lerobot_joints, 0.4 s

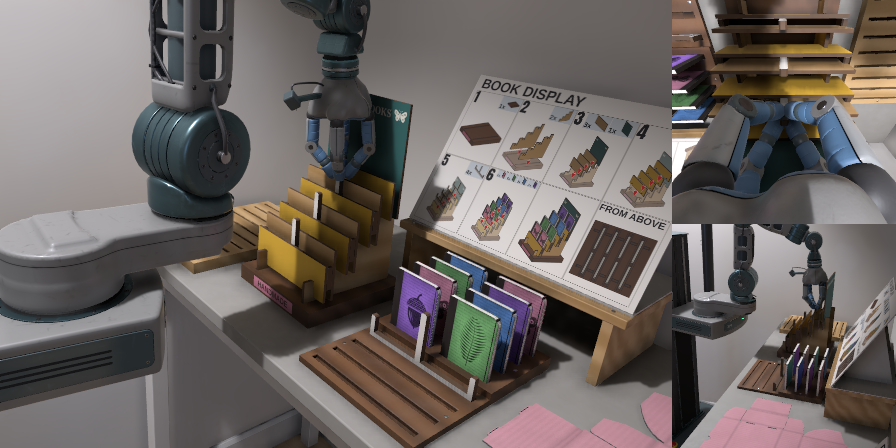R joints -6 -14 -7 122 2 59 -34, 517 118 222, 11 2 -99, 60 80 9, 7, tips 0 -12 157, 13 0 157, 0 13 157, -13 0 157. Torso joints 592. Base. Camera 2 -690 492, 50 79 -36, 86 -51 8
{"j1.pos": -6.1, "j2.pos": -14.1, "j3.pos": -7.0, "j4.pos": 121.6, "j5.pos": 1.8, "j6.pos": 58.9, "j7.pos": -34.4, "grip.pos": 4, "thumb_x.pos": 0.0, "thumb_y.pos": -12.3, "thumb_z.pos": 156.7, "index_x.pos": 12.6, "index_y.pos": 0.0, "index_z.pos": 157.3, "middle_x.pos": 0.0, "middle_y.pos": 13.3, "middle_z.pos": 157.1, "ring_x.pos": -13.0, "ring_y.pos": 0.0, "ring_z.pos": 157.0, "t1.pos": 592.0, "forward.pos": 0.0, "left.pos": 0.0, "turn_left.pos": 0.0}

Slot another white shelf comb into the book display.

{"j1.pos": -6.1, "j2.pos": -14.2, "j3.pos": -7.0, "j4.pos": 121.6, "j5.pos": 1.9, "j6.pos": 58.9, "j7.pos": -34.4, "grip.pos": 12, "thumb_x.pos": 0.0, "thumb_y.pos": -19.4, "thumb_z.pos": 157.0, "index_x.pos": 20.5, "index_y.pos": 0.0, "index_z.pos": 157.2, "middle_x.pos": 0.0, "middle_y.pos": 20.5, "middle_z.pos": 157.2, "ring_x.pos": -20.2, "ring_y.pos": 0.0, "ring_z.pos": 157.0, "t1.pos": 591.9, "forward.pos": 0.0, "left.pos": 0.0, "turn_left.pos": 0.0}
